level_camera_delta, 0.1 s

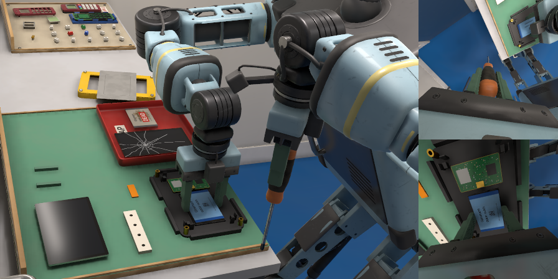R 72 677 885, 1 100 1, 93 -1 36, 57. L 162 460 695, 0 100 1, 33 -1 94, 29. Base. Camera 708, 7 52 85, 99 -13 0

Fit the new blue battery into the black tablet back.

R500500500500500500511 L500500500500500500471 B500500500
